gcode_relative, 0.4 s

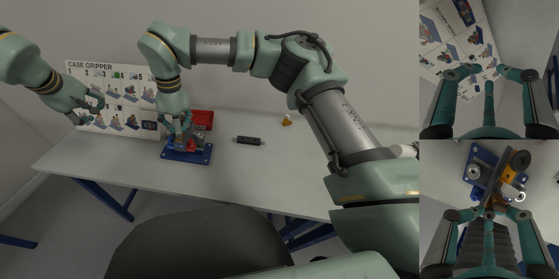R 473 35 160, 0 0 -100, -38 -92 0, 19, tips 0 -18 146, 15 9 146, -16 8 146. L 546 295 219, 55 7 -83, -84 12 -54, 32, tips 0 24 147, 21 -12 147, -21 -12 147. Base. Camera 106 -10 496, 68 -10 -72, -15 -99 0

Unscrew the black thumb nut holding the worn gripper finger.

T1 G91 G1 X0.0 Y0.0 Z0.9 A-0.1 B0.1 C-16.1 S17.9
T1 M100 (thumb) 0.0 -6.1 2.0
T1 M100 (index) 8.2 6.7 3.3
T1 M100 (middle) -9.5 3.7 4.2
T2 G91 G1 X0.0 Y0.0 Z0.0 A0.0 B0.0 C0.0 S31.9
